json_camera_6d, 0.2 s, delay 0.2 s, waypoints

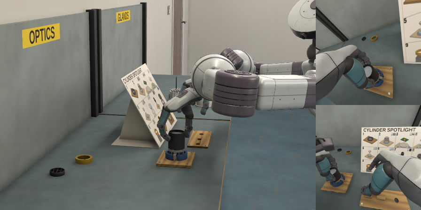R 129 16 1985, -18 93 -32, -95 -8 30, 48, tips 21 11 153, 21 104 155, 8 55 93. L 65 101 1809, -1 97 23, 92 -8 39, 57, tips 21 -19 154, 34 -96 155, 9 -96 155. Base. Camera 600, 1 -97 -22
{"right": {"position": [0.129, 0.016, 1.985], "rotation": [-0.250, -0.354, -0.901, -0.952, -0.080, 0.296], "gripper": 0.048, "thumb": [0.021, 0.011, 0.153], "index": [0.021, 0.104, 0.155], "middle": [0.008, 0.055, 0.093]}, "left": {"position": [0.065, 0.101, 1.809], "rotation": [-0.398, -0.217, 0.891, 0.917, -0.083, 0.389], "gripper": 0.057, "thumb": [0.021, -0.019, 0.154], "index": [0.034, -0.096, 0.155], "middle": [0.009, -0.096, 0.155]}, "base": [0.000, 0.000, 0.000]}

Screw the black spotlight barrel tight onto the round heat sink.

{"right": {"position": [0.129, 0.016, 1.985], "rotation": [-0.250, -0.354, -0.901, -0.952, -0.081, 0.296], "gripper": 0.048, "thumb": [0.021, 0.011, 0.153], "index": [0.021, 0.104, 0.155], "middle": [0.008, 0.055, 0.093]}, "left": {"position": [0.065, 0.100, 1.809], "rotation": [-0.450, -0.200, 0.870, 0.893, -0.087, 0.442], "gripper": 0.054, "thumb": [0.021, -0.019, 0.154], "index": [0.034, -0.092, 0.155], "middle": [0.009, -0.095, 0.155]}, "base": [0.001, -0.001, -0.001]}
